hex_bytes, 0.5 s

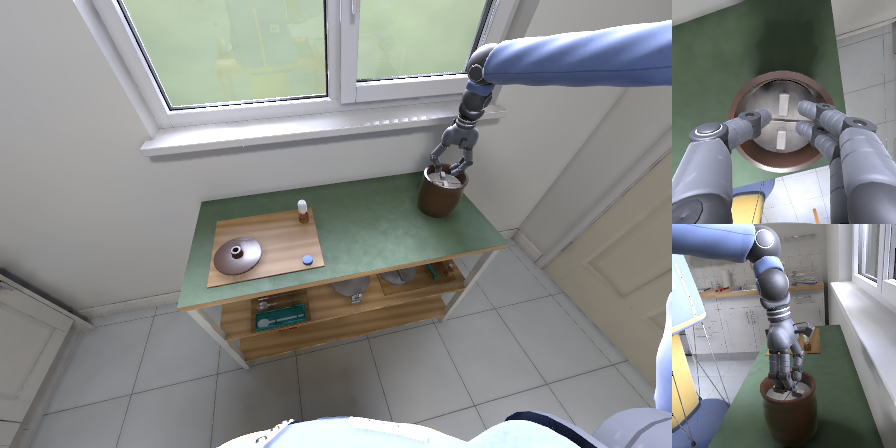R 414 533 796, 2 99 11, 99 -1 -12, 32, tips 0 -28 176, 15 27 178, -15 27 178. Camera 711, 0 72 69, 100 0 0

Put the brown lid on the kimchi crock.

6074DC600822845761C68800800800800800800800800800
